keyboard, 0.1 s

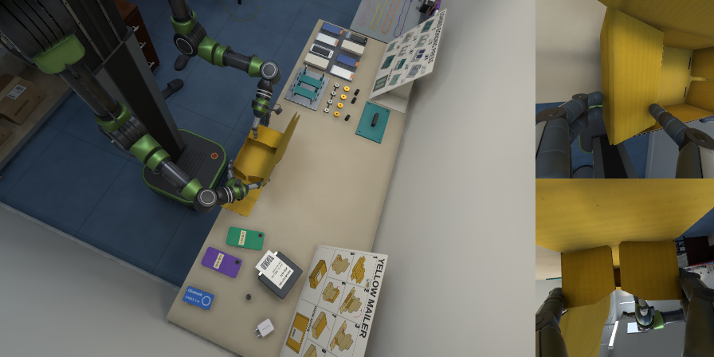R -6 981 406, 35 44 83, -92 -1 40, 126, tips 0 -88 138, 12 72 146, -12 75 145. L 41 970 596, -1 93 -37, -42 -33 -84, 62, tips 0 42 145, 12 -37 146, -12 -38 146. Base. Camera 1887, 7 93 36, 100 -8 0

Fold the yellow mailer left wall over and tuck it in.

L> a1 i1 x2 thumb 0 -2 1
